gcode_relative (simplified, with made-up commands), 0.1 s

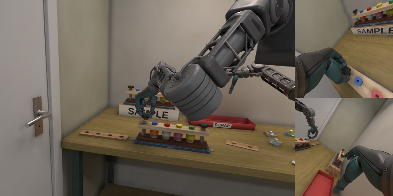R 355 -261 1097, 38 32 -87, 67 55 50, 96, tips 15 -12 123, 21 106 124, 4 106 125, -13 107 122. L 438 264 992, -3 -5 -100, -99 -12 4, 30, tips 15 -24 124, 23 -68 125, 7 -68 126, -10 -43 56. Base. Camera -194 872 1263, 70 -68 -22, -68 -73 6

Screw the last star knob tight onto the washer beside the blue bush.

T2 G91 G1 X0.3 Y0.0 Z1.8 A0.0 B0.0 C0.0 S14.6
